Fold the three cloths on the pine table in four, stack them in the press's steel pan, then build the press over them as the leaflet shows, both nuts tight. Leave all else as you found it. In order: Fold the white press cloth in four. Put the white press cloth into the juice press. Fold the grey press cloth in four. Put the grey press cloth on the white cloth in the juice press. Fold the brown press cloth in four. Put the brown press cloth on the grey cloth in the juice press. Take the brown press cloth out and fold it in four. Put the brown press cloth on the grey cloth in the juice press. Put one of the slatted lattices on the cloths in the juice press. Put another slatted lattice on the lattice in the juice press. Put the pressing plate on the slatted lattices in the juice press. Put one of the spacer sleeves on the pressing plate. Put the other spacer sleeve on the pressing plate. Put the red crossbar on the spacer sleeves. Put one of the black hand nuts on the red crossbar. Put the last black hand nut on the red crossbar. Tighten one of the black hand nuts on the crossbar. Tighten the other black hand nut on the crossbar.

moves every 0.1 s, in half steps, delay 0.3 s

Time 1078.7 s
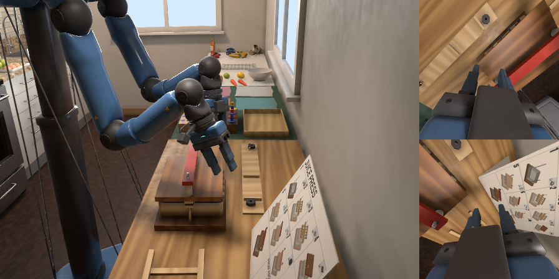C523 R508621477539591485582459460042e425609517 L504624548509597479422494438044e442598606

R514510523500494506500 L525508551500466503500
R515512524503494506500 L523510550499466504500
R515512524503496506500 L523510550499464504500
R514514526501496504500 L523510550500464503500
R514514526501494504500 L523510550500464503500
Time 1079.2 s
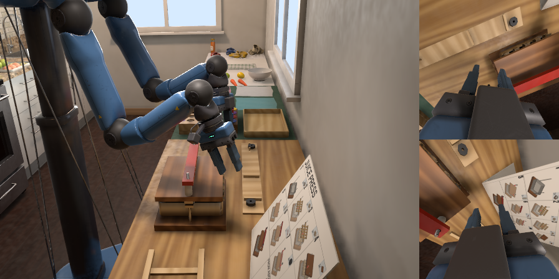C523 R512624483535593487585463463042e427608518 L510626561511598482445491417044e442600611

R514514526500494506500 L523512550501464504500
R515514524500494506500 L523512550501466504500
R514514523501496504500 L520512544499468504500
R507508513 L511508528499480501500
R501502504501498501500 L503502509500494500500
